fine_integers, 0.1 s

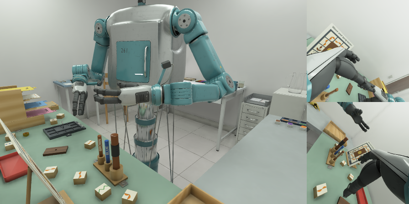R 376 -79 172, 31 17 -93, 64 69 34, 96, tips 15 -12 123, 21 106 124, 4 106 125. L 413 130 302, -9 -100 5, -98 9 15, 79, tips 15 2 125, 24 -91 126, 6 -95 125. Base. Camera 803 512 417, -83 -48 -28, -50 87 1
37602,-7859,17196,10848,26740,4155,9600,1504,-1206,12306,2119,10569,12423,406,10637,12531,41318,12966,30232,11806,-11111,10510,7921,1514,156,12541,2390,-9065,12562,592,-9465,12528,0,0,0

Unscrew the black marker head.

37610,-7866,17197,10846,26738,4155,9600,1500,-1198,12308,2123,10560,12426,403,10630,12534,41462,13646,29375,11376,-13795,10114,6462,1518,-277,12455,2389,-7965,12562,592,-8265,12528,-21,10,1
